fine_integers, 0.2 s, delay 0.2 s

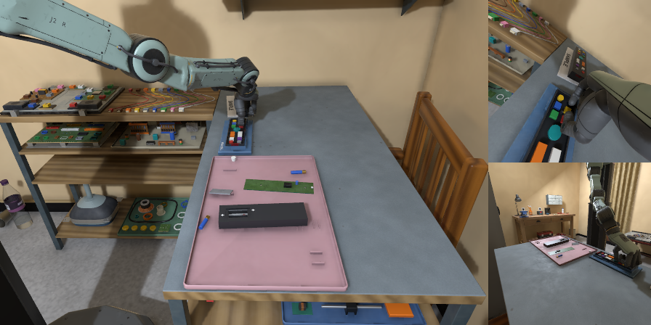R 661 468 827, -5 1 -100, 33 94 0, 6, tips 22 38 129, 24 75 131, 8 52 89, -14 48 80. Camera 433 -659 1359, 17 84 -52, 98 -22 -3
66086,46850,82722,-5191,-30507,-85,617,2212,3802,12902,2421,7456,13081,774,5201,8901,-1363,4849,7961

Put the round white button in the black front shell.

65562,45328,84381,-6568,-30244,-122,635,2229,3829,12904,2420,7451,13074,774,5208,8920,-1363,4849,7979
